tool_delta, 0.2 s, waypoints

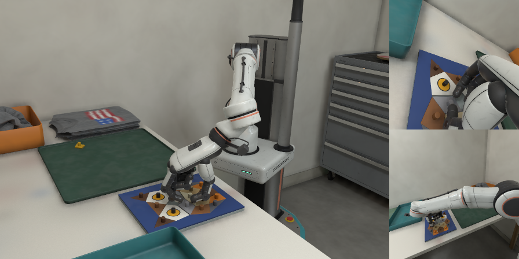R -17 553 911, -6 100 0, -99 -6 -9, 6, tips 24 47 155, 25 86 157, 9 61 98, -14 57 86, -31 58 76. Base. Camera 575, 0 35 94, 100 -1 0

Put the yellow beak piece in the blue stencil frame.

R495512484500500497501t500500500i500499500m499501503r500499504l502497505
